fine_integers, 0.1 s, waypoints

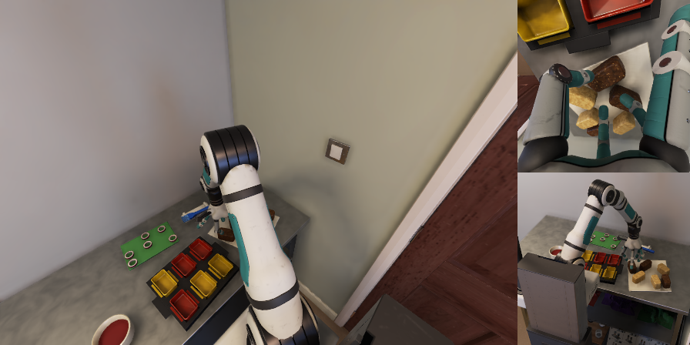R 521 -184 100, -10 -5 -99, 50 -86 -1, 58, tips 0 -37 146, 111 -36 131, 22 29 147, -22 30 146, -112 -37 130. Base. Camera 4 124 866, 55 -56 -62, -71 -70 0
52051,-18449,10043,30041,8145,-1730,5754,0,-3707,14618,11085,-3591,13109,2166,2942,14652,-2177,2955,14636,-11242,-3672,12954,0,0,0

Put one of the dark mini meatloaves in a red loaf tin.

52179,-18557,9784,30012,8097,-1656,5769,0,-3720,14609,11329,-3662,12861,2197,2964,14646,-2233,3011,14662,-11327,-3690,12953,-5,57,0
